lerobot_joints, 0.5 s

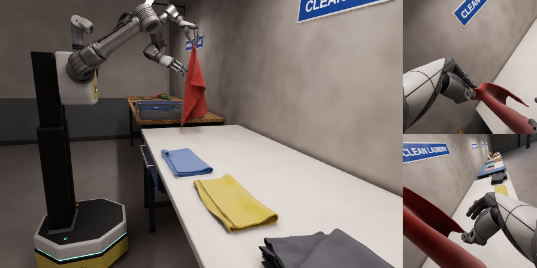R joints 121 46 -97 107 -112 106 6, 635 -136 1233, 82 1 -57, 1 -100 0, 45, tips 14 20 134, 25 81 135, 6 81 135, -11 81 132. L joints 138 36 -106 81 101 -49 50, 720 -73 1403, 26 0 -96, -87 42 -24, 0, tips 17 -41 134, 25 -56 136, 5 -53 136, -11 -51 131. Torso joints 732. Base. Camera 234 -1609 1227, 33 91 -24, 94 -33 3
{"right_j1.pos": 121.5, "right_j2.pos": 46.1, "right_j3.pos": -97.4, "right_j4.pos": 107.5, "right_j5.pos": -112.0, "right_j6.pos": 105.7, "right_j7.pos": 6.3, "right_grip.pos": 43, "right_thumb_x.pos": 13.6, "right_thumb_y.pos": 20.3, "right_thumb_z.pos": 134.2, "right_index_x.pos": 24.8, "right_index_y.pos": 81.1, "right_index_z.pos": 135.4, "right_middle_x.pos": 6.4, "right_middle_y.pos": 81.4, "right_middle_z.pos": 135.2, "right_ring_x.pos": -11.3, "right_ring_y.pos": 81.4, "right_ring_z.pos": 131.6, "left_j1.pos": 137.8, "left_j2.pos": 36.2, "left_j3.pos": -106.1, "left_j4.pos": 80.7, "left_j5.pos": 100.8, "left_j6.pos": -49.0, "left_j7.pos": 49.8, "left_grip.pos": 0, "left_thumb_x.pos": 17.0, "left_thumb_y.pos": -41.1, "left_thumb_z.pos": 134.3, "left_index_x.pos": 24.9, "left_index_y.pos": -56.4, "left_index_z.pos": 136.4, "left_middle_x.pos": 4.6, "left_middle_y.pos": -53.3, "left_middle_z.pos": 136.4, "left_ring_x.pos": -11.2, "left_ring_y.pos": -51.1, "left_ring_z.pos": 131.4, "t1.pos": 731.9, "forward.pos": 0.0, "left.pos": 0.0, "turn_left.pos": 0.0}

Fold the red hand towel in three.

{"right_j1.pos": 120.3, "right_j2.pos": 43.7, "right_j3.pos": -102.1, "right_j4.pos": 102.2, "right_j5.pos": -114.1, "right_j6.pos": 100.1, "right_j7.pos": 5.8, "right_grip.pos": 43, "right_thumb_x.pos": 13.6, "right_thumb_y.pos": 20.2, "right_thumb_z.pos": 134.2, "right_index_x.pos": 24.8, "right_index_y.pos": 80.7, "right_index_z.pos": 135.4, "right_middle_x.pos": 6.4, "right_middle_y.pos": 81.5, "right_middle_z.pos": 135.2, "right_ring_x.pos": -11.3, "right_ring_y.pos": 81.4, "right_ring_z.pos": 131.6, "left_j1.pos": 137.8, "left_j2.pos": 36.2, "left_j3.pos": -106.1, "left_j4.pos": 80.7, "left_j5.pos": 100.8, "left_j6.pos": -49.0, "left_j7.pos": 49.9, "left_grip.pos": 0, "left_thumb_x.pos": 20.0, "left_thumb_y.pos": -71.1, "left_thumb_z.pos": 120.3, "left_index_x.pos": 20.6, "left_index_y.pos": -36.8, "left_index_z.pos": 127.9, "left_middle_x.pos": 5.5, "left_middle_y.pos": -42.6, "left_middle_z.pos": 130.4, "left_ring_x.pos": -11.3, "left_ring_y.pos": -51.8, "left_ring_z.pos": 131.4, "t1.pos": 732.6, "forward.pos": 0.0, "left.pos": 0.0, "turn_left.pos": 0.0}
